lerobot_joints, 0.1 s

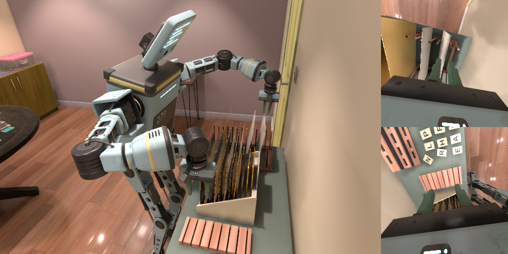R joints 115 73 -97 107 -85 93 -62, 419 -416 1075, 1 1 -100, -99 -10 -1, 50. L joints 118 44 -119 69 109 -81 -65, 555 389 1022, -7 0 -100, 99 10 -7, 18. Torso joints 496. Base. Camera 647 -995 1686, -34 80 -49, 93 36 -5
{"right_j1.pos": 115.3, "right_j2.pos": 73.1, "right_j3.pos": -96.9, "right_j4.pos": 106.7, "right_j5.pos": -84.8, "right_j6.pos": 93.1, "right_j7.pos": -62.5, "right_grip.pos": 46, "left_j1.pos": 117.8, "left_j2.pos": 44.1, "left_j3.pos": -119.0, "left_j4.pos": 68.6, "left_j5.pos": 108.5, "left_j6.pos": -80.6, "left_j7.pos": -64.7, "left_grip.pos": 16, "t1.pos": 495.7, "forward.pos": 0.0, "left.pos": 0.0, "turn_left.pos": 0.0}

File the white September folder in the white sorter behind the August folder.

{"right_j1.pos": 115.3, "right_j2.pos": 73.2, "right_j3.pos": -96.9, "right_j4.pos": 106.7, "right_j5.pos": -84.8, "right_j6.pos": 93.1, "right_j7.pos": -62.5, "right_grip.pos": 46, "left_j1.pos": 117.3, "left_j2.pos": 44.1, "left_j3.pos": -119.0, "left_j4.pos": 68.8, "left_j5.pos": 108.3, "left_j6.pos": -80.1, "left_j7.pos": -64.4, "left_grip.pos": 16, "t1.pos": 495.6, "forward.pos": 0.0, "left.pos": 0.0, "turn_left.pos": 0.0}
